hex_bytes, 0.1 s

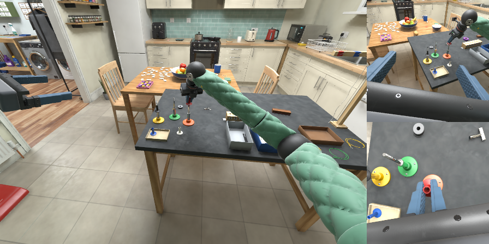R 33 395 779, -11 89 44, 97 0 24, 11. L -370 171 416, 47 24 85, 83 21 -52, 110. Camera 552, 0 57 82, 100 0 0

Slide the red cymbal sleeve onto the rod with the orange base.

7E3800837800800800EE9800800800800800800000
